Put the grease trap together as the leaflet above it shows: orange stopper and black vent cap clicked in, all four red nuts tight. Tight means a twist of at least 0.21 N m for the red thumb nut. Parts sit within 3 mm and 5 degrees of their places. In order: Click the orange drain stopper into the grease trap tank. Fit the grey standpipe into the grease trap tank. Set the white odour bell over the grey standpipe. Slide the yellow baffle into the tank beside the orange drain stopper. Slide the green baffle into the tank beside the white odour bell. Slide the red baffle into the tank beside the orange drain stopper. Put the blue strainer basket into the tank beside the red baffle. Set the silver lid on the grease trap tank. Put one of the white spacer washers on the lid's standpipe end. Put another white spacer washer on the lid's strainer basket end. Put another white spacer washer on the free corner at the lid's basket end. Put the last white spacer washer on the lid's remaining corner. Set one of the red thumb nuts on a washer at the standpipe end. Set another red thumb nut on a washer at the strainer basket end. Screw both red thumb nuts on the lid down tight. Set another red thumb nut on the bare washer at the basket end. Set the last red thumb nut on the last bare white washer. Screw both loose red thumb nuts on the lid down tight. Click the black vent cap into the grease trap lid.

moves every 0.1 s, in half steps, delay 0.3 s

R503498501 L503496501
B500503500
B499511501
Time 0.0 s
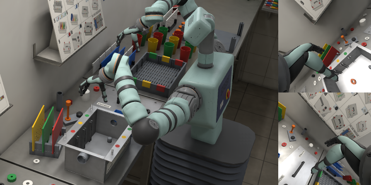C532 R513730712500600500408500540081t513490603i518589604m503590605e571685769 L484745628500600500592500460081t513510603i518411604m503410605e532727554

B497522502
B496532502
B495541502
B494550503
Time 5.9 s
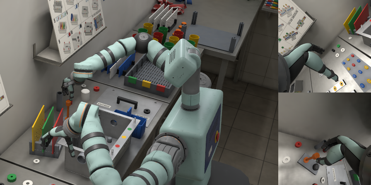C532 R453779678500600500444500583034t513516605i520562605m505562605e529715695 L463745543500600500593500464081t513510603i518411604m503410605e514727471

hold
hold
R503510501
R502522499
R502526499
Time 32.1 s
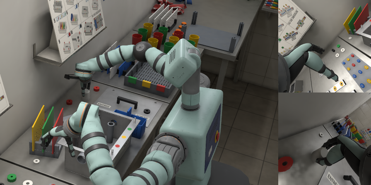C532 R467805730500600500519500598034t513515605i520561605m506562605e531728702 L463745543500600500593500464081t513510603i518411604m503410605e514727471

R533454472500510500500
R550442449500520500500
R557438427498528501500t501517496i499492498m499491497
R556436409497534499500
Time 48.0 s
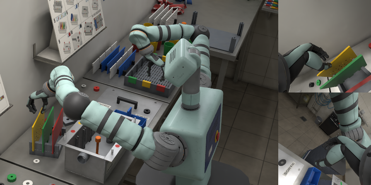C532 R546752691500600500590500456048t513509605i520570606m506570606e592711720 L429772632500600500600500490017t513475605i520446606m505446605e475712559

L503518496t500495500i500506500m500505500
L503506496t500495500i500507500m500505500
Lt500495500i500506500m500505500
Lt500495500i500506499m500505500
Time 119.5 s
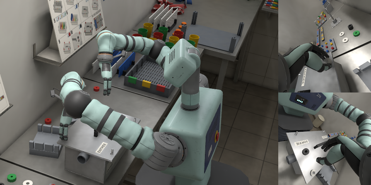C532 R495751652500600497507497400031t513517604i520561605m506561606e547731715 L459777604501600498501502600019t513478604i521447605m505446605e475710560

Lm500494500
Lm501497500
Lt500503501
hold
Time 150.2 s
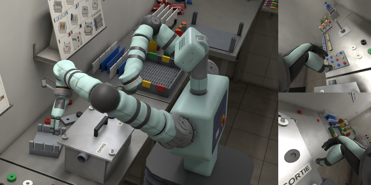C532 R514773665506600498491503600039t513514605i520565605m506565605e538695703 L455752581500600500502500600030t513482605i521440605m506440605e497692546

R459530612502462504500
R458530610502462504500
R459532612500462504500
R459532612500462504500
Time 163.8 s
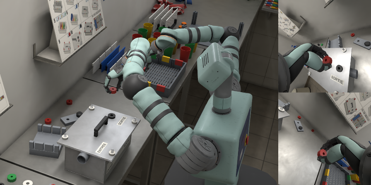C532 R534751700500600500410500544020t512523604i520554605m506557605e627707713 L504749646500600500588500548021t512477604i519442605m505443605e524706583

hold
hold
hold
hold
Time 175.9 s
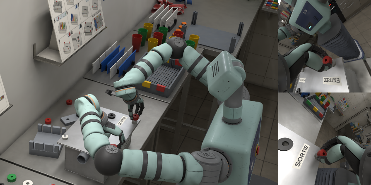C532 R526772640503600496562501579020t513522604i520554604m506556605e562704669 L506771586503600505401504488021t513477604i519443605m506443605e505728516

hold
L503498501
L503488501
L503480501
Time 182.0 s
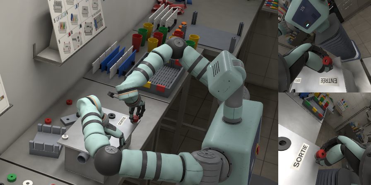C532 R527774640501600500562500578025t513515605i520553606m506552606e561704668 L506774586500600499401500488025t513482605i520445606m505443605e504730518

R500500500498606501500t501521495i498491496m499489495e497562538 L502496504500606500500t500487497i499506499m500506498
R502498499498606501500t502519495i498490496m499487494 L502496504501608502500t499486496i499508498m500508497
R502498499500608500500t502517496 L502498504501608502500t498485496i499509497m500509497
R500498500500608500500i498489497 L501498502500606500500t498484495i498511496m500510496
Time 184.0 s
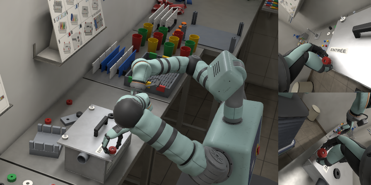C532 R527774640500600500498500400033t513515604i520561606m505561606e583739701 L506774587501600500571499570031t513482604i520440605m506438605e515698539

R502496495500384500500t500501500i500498500m500498500 L503498494500386500500
R503496496502386499500 L503498494500388500500e471558484
R503494496503386501500i500499500 L503498496500388500500m500501500
R503494496503386501500 L503498496500388500500
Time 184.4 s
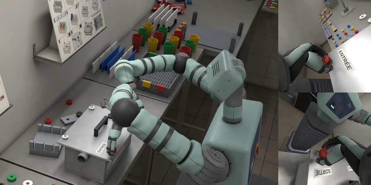C532 R527774641500600499576500435035t513516605i520564605m505564605e568729688 L506774587500600500491500600034t513484604i520437605m506436605e512706543

R504496498503384501500 L504498495501388502500
R504496500503384501500t500505500i500495500m500495500 L504498495500386500500t500495500i500504500m500505500
R503496501503386501500 L505498497500386500500
R502496499500412500500t500505500i500495500m500495500 L504498500500412500500i500504500m500505500
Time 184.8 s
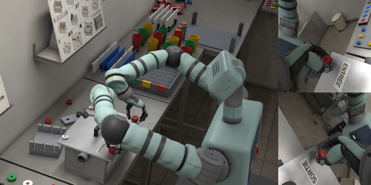C532 R527774640500600499599500516034t513516605i520563605m505563605e561713674 L506774587500600500418500558034t513484604i520437605m506437605e506721531

R504496498500458500500t499500500i500495500m500495500 L504498500502460499500t500501500i500504500m500505500
Ri500495500m500495500 L504498503500490500500i500504500m500505500
R505498504500500500500i500495500m500495500 Li500504500m500499500
Rt500508498i500499499m500499499 Li500504500
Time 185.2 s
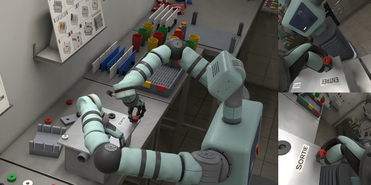C532 R526774640500600500563500578026t514519605i520558605m505558605e561704668 L506774586500600500401500490026t512481604i520441605m506442605e504731518

Rt501517496i499498499m500497498 Lt500496500i500501500m500502500
Rt502525493i499495498m500494497 Lt501488498i499504499m499507498
R502498499i499493498m500493497 L502498499t502482495i499508497m499511496
R503498501i499491498m500492497 Lt501487497i499507498m500508497
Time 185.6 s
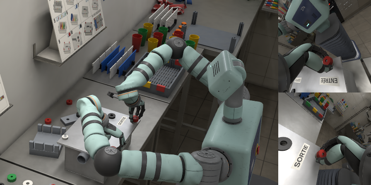C532 R527774640500600500562500579025t513517605i520554605m505554605e561704668 L506774586500600499401500488026t513482604i520444605m506443605e504731518

Lt502487497i499508498m500508498
Ri499491497
hold
R503498501500508500500 L502498499501508502500t502484496i499509498m500509497
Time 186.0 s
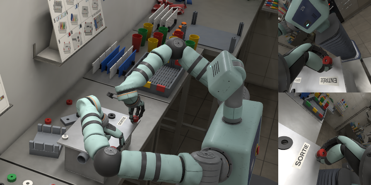C532 R527774640500600500562500579022t513520604i520555605m505555605e561704668 L506774586500600499401500488022t512479604i520445605m505445605e504731518

R503498501500546500500 L501498497501546502500t502482495i498510497m500509496
R504498500500588500500 L501498497500586500500t502480494i498511497m500510496
R504498500498604501500 L500498500500602500500
R504498498500608500500e503570548 L500498500500606500500
R504498498500608500500t504521494m499491497 L500496500499606503500
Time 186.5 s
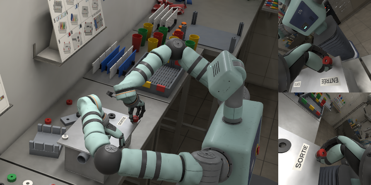C532 R527774640500600500579500561022t513520604i520555605m505555605e560708670 L506774586500600500401500513021t512479604i520445605m505445605e504726525

R504498498500608500500 L498496501499608503500
R504498498500608500500 L498498501501608502500
R502498499500608500500 L498498501501606502500
R503498501498608501500 L498496501501606502500m499512495
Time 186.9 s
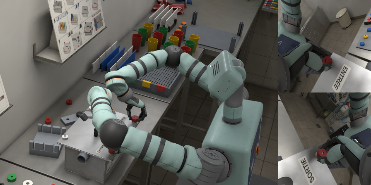C532 R527774639500600500599500484022t513520604i520555605m505555605e563723682 L506774586500600500440500580021t512478604i520444606m506445606e509712539

R503498501498610501500 L499498503500608500500
R502498499498610501500 L499498503500608500500
R502498499498608501500t503516495i499493498m500494497 L499496503501606502500t503486496i499509497m500509496
R503498501498608501500t501506499i500498499m500498499 L500498504501608502500t501495499i500503499m500503499e503480453
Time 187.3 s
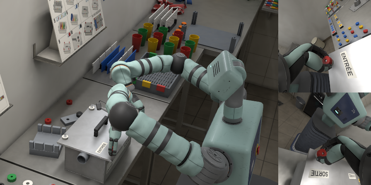C532 R527774639500600501563501423022t513520605i520555605m505554605e571734692 L506774586500600500507500600021t511478604i520445606m505445606e513704542

R502498499498600501500t500499500i500501500m500501500 L502498504502600499500t501500500i500499500m500499500
R502498499498560501500t500498500 L502496504502560499500t501501500i500498500m500498500
R502498499498516501500t500498500i500501500m500501500 L502496504500516500500t501501500i500498500m500498500
R503498501500482500500t501498500i500502500m500502500 L502498504500482500500t500502500i500498500m500498500
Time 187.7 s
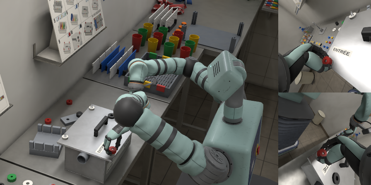C532 R527774639500600501475501403023t513520604i521556605m504556605e590742704 L506774586500600500584500555022t511479604i520444605m505444605e515696533

R503498501500458500500t501495500i500505500m500506500 L501498502500458500500t500505500i500494500m500494500
R502498499500430500500t500497500i500506500m500506500 L500498500500432500500t501505500i500495500m501494499
R502498499501408502500t500499500m501505500 L501498497501412502500t501502500
R501496497501402502500i500502500m501501500 L503498496501404502500m501499500
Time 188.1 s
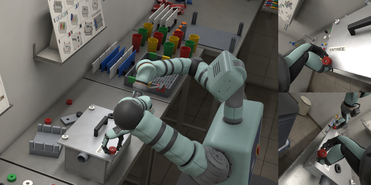C532 R527774640500600500469500405028t513517605i521558605m504558605e589742704 L506774587500600500587500550027t511481604i520441606m505441606e515696534

R502496495500400500500 L502498495500402500500m500501500
R502496495502400499500 L502498495500402500500e483540516
R503496496503400501500 L502498495500402500500t501500500
R503496496501400502500 L502498495500404500500
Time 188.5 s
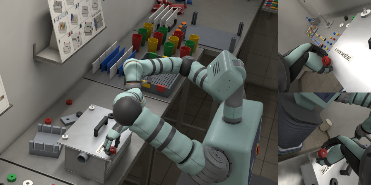C532 R527774640500600500537500407035t513515605i521563605m505563605e576737696 L506774587500600500536500593035t512484604i520437606m506436605e514701542

R501496497501398502500 L504498495501404502500
R502496499503398501500 L505498497501404502500
R504496498503398501500 L503498496502402499500
R504498498501400502500 L503498496502402499500
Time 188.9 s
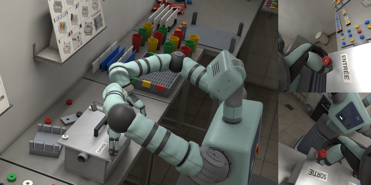C532 R527774640500600499591500459034t513516605i521563605m505563605e564725683 L506774586500600500462500592034t513484604i520437606m505437605e510711540

R502498499500400500500t499503500i499498501m500497500 L503498496500402500500t500498500i500503500m500502500
R502496499500400500500t499506500i499496501m500495500 L505498497500402500500t500496500i500506500m500505500
R503496501500406500500i500495500m500495500 L504498500500408500500t500496500e495562430
R503496501500442500500t500505500i500494500m500495500 L504496500500444500500t500496500i500506500m500505500
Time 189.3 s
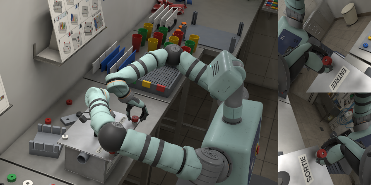C532 R527774640500600500597500525034t513516605i521563605m505563605e560714674 L506774586500600500413500549034t513484604i520437606m505437605e506720531

R503498501500482500500t500500499i500493500m500495500 L504496500500482500500t500496500i500506500m500505500
Rt500501500i500498500m500499500 Lt500496500i500506500m500502500
Rt500509498i499496498m500496498 Lt499500500i500502500m500501500
R502498499501508502500t501518495i499494497m500494497 L501498502500508500500t500492498i499504498m500503498
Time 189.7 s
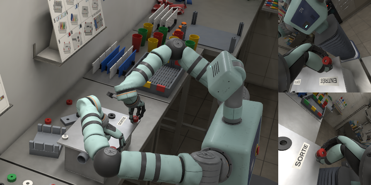C532 R527774639500600500562500578025t513520605i520558606m505558606e561705668 L506774585500600500401500489025t513480604i520444606m505442605e504732517

R502498499501546502500t502523493i499491497m499492496 L500500500500546500500t501484496i498507497m500507497
R503496501500588500500t502521494m499491497 L503498501500586500500t501482495i498509497m500508497
R504496500500604500500i498490497m499490496 L502496504498602501500t501483495i499509497m500509497
R504498500498608501500e502568546 L504496503499606503500t500482495i499510497
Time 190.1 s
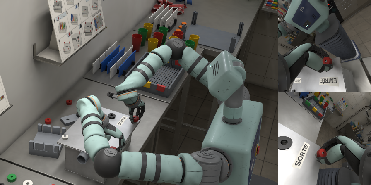C532 R527774639500600500568500574022t513522604i520557605m506557605e560706669 L506774585500600500400500496022t513479604i520446606m505443605e504730521

R504498500498608501500 L503496501501606502500m499510497
R504498500500608500500 L503496501500606500500
R504498500500606500500 L503496501500606500500t499482494
R504498498500608500500 L503496501499606503500
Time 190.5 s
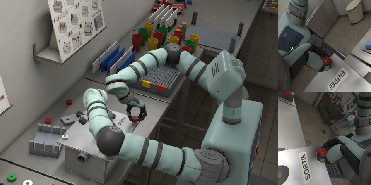C532 R526774639500600500600500503022t513522604i520557605m505556605e562720679 L506774586500600500425500567020t514478604i520446605m506444605e507716536

R504498498500608500500 L504496503499608503500
R504498498500608500500 L504496503500608500500
R504498498500608500500 L503496501500606500500
R504498498500608500500t501515496i499493499m500493498e568544543 L503496501500606500500t499487496i499508497m500508497
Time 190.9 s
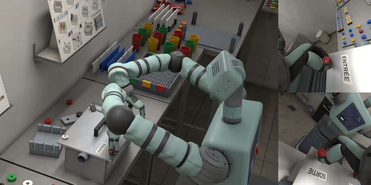C532 R526774639500600500577500436022t513522604i520556605m505556605e568731689 L506774586500600500486500599020t514478604i520446605m505444605e512707542

R504498498498608501500t500505499i500498500m500497500 L504498500502606499500t500495499i500503499m500503499
R501496497498600501500t501499500i500501500m500500499 L504496500502598499500t501500500i500499500m500499500e498492445
R501496497498560501500t501498500m500501499 L504496500501558502500t501501500i500498500m500499500
R501498497500514500500t501498500i500502499m500501499 L502498499501514502500t500502500i500498500m500498500
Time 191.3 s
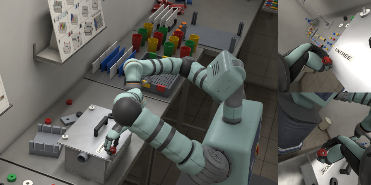C532 R527774640500600501495501400022t512522604i520557605m505557605e587743703 L506774586500600500571500571020t514478604i520446605m505443605e515697536

R502498499500482500500t501498500i500502500m500502500 L500498500502482499500t499502500i500498500m500498500
R502498499500458500500t501496500i500504500m500504500 L500498500502458499500t499505500i500494500m500495500
R502498499501430502500m500503500 L501498497500432500500t499504500
R501498497501410502500t500497500 L501498497500410500500t499503500i499496500m500498500
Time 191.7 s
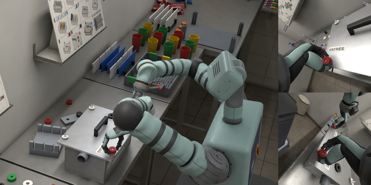C532 R527774639500600500460500409026t512520605i520558605m505559605e591744705 L506774586499600500591501541024t515479604i521443605m505441606e515697532

R501498497502402499500t500499500 L501498497500402500500
R503498496502398499500 L502498495500402500500t499501500
R502496495500398500500m501501500 L503498494500402500500
R503496496501400502500 L502496495500402500500
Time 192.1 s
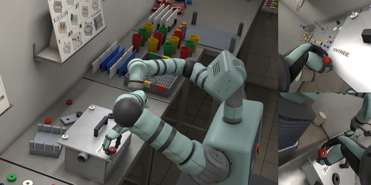C532 R527774640500600500517500401033t513516605i520562605m505562605e579740698 L506774587500600500553500585033t514483604i520437605m505437606e514700541

R503496496503398501500 L502496495500404500500
R503496496503398501500 L504498495500404500500
R502496499501400502500 L503498496500404500500e472562465
R502496499501398502500 L503498496500402500500
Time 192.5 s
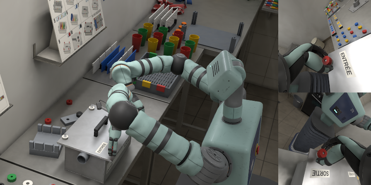C532 R527774640500600499581500442034t513516605i520562605m506563605e566729686 L506774586500600500479500598034t513484604i520437605m505437606e511708541

R504496498503398501500 L503500496500402500500
R502496499503398501500t500503500i500498500m500498500 L504498498501402502500t500498500i500503500m501504499
R504496498500400500500t500505500i500496500m500496500 L505498497501402502500t500495500i500505500m501506499
R504496500500406500500t500505500 L505498497500408500500i500505500
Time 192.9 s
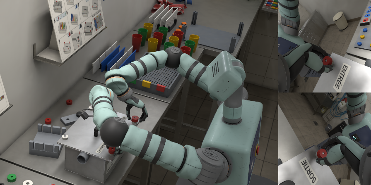C532 R527774640500600500599500516034t513516605i520562605m506563605e560714674 L506774586500600500418500557034t513484604i520437605m505437606e505722531

R503498501500442500500t500505500i500496500m500496500 L504496500499444498500t499496500i500505500m500505500
Rt500499500i500496500m500496500 Lt500501500i500505500m500499500
Ri500501500m500496500 L504498503500498500500i500505500
Rm500496500
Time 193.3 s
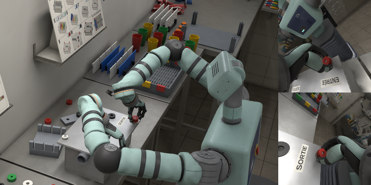C532 R527774639500600500564500577027t513520605i520559605m506559605e561705668 L506774585500600500400500491027t512481604i520442605m506442605e504732517

R502498499500500500500t500506499i500498500m500499500 L503498501t501491499i500503499m499505499
Rt501513497i499494499m500497498 Lt501483496i499506498m499509498
R502498499500508500500t500511498i500495499m500498499 L500498500500508500500t502477494i498509497m499511497
R501498502500546500500t500510498i499495499m499496498 L501498502500546500500
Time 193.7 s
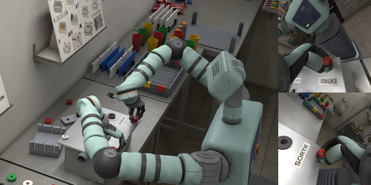C532 R527774640500600500562500578026t513518605i520559605m506556605e561705668 L507774586500600499401500488027t513482604i520445606m506441605e504732517

R502498504500586500500t501511497m499494498 L501498502501586502500t501486497i499508498m500507498
R504498503498604501500t502513497i499493499m499493498 L501498502501602502500t501485496i499509497
R504498503501608502500t503514496i499493498e506566549 L501498502498606501500t500483495i499510497m501508497
R503498501500608500500t503516496i499492498m500493498 L501498502498606501500t500481494i498511496m500509496
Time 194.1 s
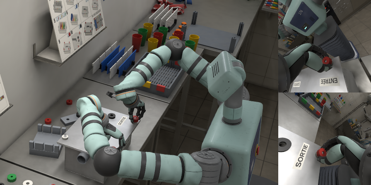C532 R527774639500600500573500568022t512522604i520557605m506557605e560707668 L506774585500600500400500504022t513479604i520445606m505444605e504730521

R503498501498608501500t504518495i499491498m500492497 L501498502501606502500t500480494
R504498500500608500500t504519494i499491497 L501498502501606502500m500510497
R504498500500608500500 L501496502498606501500i499512497m500510497
R503498501498608501500 L501498502498608501500
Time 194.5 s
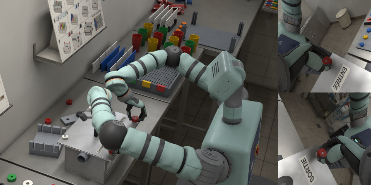C532 R526774639500600500600500494021t512522604i520556605m505556605e561720678 L506774586500600500432500574022t513479604i520445605m505444605e507716536

R503498501498608501500 L504498503501608502500
R504498500500608500500 L503498501501606502500
R504498500500608500500t503514496i499493498m500494497e568544543 L503498501500606500500t501486496i498508497m500508497
R504498500498608501500t501505499i500498499m500498499 L503498501500604500500t500495499i499502499m500503499
